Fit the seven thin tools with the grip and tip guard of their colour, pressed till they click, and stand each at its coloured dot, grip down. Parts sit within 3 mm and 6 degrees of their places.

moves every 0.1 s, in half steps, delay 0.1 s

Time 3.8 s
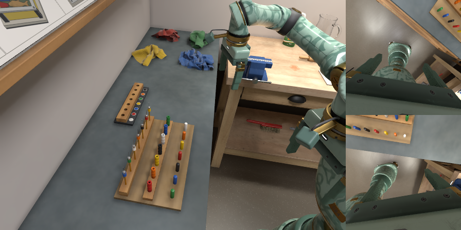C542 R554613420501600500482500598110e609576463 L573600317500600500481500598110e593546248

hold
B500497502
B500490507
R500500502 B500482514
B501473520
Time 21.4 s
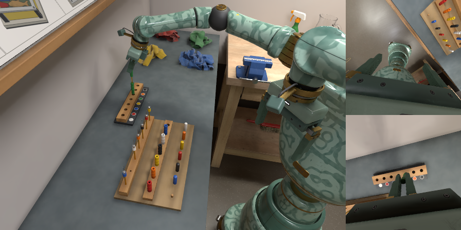C542 R460642476466594506518500598012e550581478 L564600341500600500459500591110e601545278

R500518500
R502522500
R502522500
R502514500
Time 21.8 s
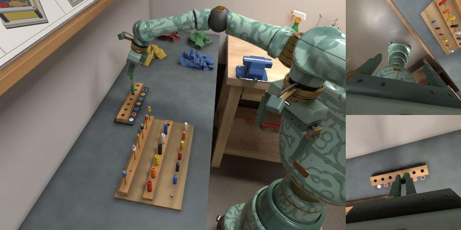C542 R460646476466594506518500598012e550582478 L564600341500600500459500591110e601545278

hold
hold
R500500500
hold
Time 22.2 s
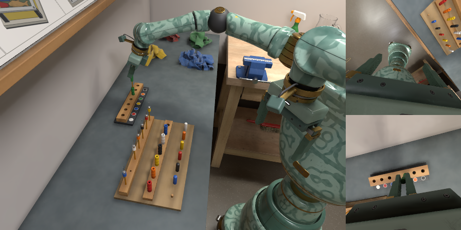C542 R460648476466594506518500598012e550583478 L565600341500600500459500591110e601545278

R500500500500500500516
hold
hold
hold
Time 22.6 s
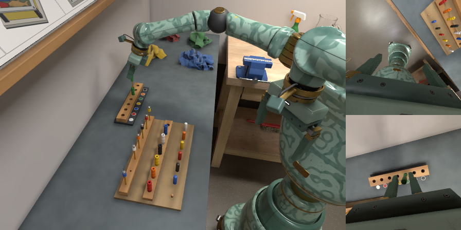C542 R460649476466594506518500598028e549583477 L564600341500600500459500591110e601545278

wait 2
R514486497
R526474494
R537464489
R544462478
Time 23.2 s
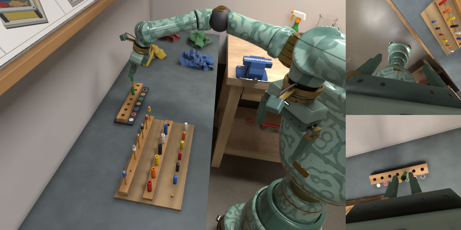C542 R463646475466594506518500598028e552582480 L564600341500600500459500591110e601545278

R541476455
R535492429
R533504411
R534508401
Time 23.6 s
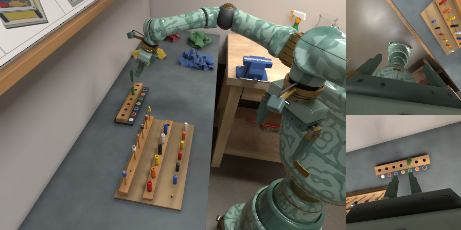C542 R471641466466594506518500598028e558582486 L565600341500600500459500591110e601545278

R536508399e483488487
R536508399e478484482
R534508399500500500500e472486474
R536510397e467486466
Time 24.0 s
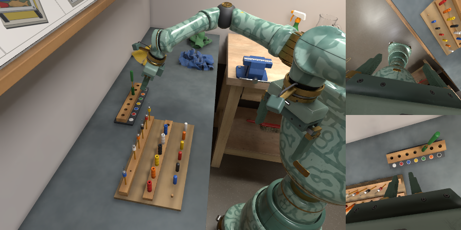C542 R479643444466594506518500598028e555580483 L564600341500600500459500591110e601545278

R536510397e467484460
R534510399e464484455
R534516399e460484447
R534522401e459484441
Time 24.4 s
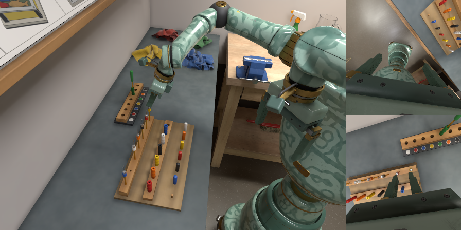C542 R487645421466594507519500598028e547577474 L564600341500600500459500591110e601545278

R535526403
R537530403
R537532403
R535532403
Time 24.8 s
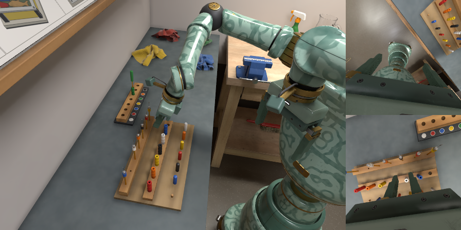C542 R495651400466594507519499598028e538574459 L564600341500600500459500591110e601545278

R535532403
R535532405
R537530405
R533530409498498500500
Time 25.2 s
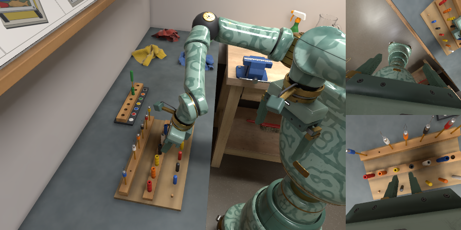C542 R502659379466594508519499598028e531576439 L564600341500600500459500591110e601545278

R528530426
R520528448498500500500
R510522473
R505514490
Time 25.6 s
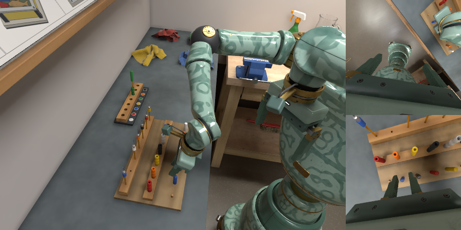C542 R508665363466594507519499598028e530580423 L564600341500600500459500591110e601545278

R502506498
hold
hold
R504506500
